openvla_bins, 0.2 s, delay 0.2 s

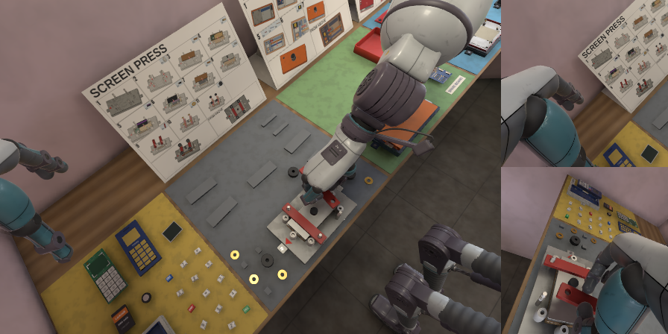R 166 58 598, 11 48 87, -86 48 -16, 7, tips 24 37 134, 28 73 136, 9 56 79. L -280 55 370, 10 47 88, 43 77 -47, 119, tips 21 14 152, 30 -130 154, 6 -130 154. Camera 648, -10 -47 -88

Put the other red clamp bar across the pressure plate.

129 130 129 127 124 122 0 128 128 128 128 128 128 128 128 128 128 128 128 128 128 128 255 128 128 128 128 128 128 128 128 128
